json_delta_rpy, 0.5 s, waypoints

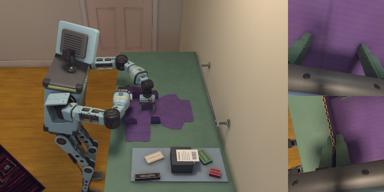R 388 51 54, 2 49 -87, 100 0 2, 3. L 550 1 18, -1 -22 -97, -100 1 1, 84. Base. Camera 543 -1541 1435, -1 77 -64, 100 0 -1

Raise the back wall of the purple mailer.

{"right": {"position": {"x": 0.4, "y": -2.2, "z": -13.4}, "rotation": {"roll": -1.1, "pitch": 0.8, "yaw": -0.9}, "grip": 0.00}, "left": {"position": {"x": 24.7, "y": 73.2, "z": 75.4}, "rotation": {"roll": 0.3, "pitch": 0.4, "yaw": 0.6}}, "base": {"forward": 0.1, "left": 0.3, "turn_left": 0.0}}
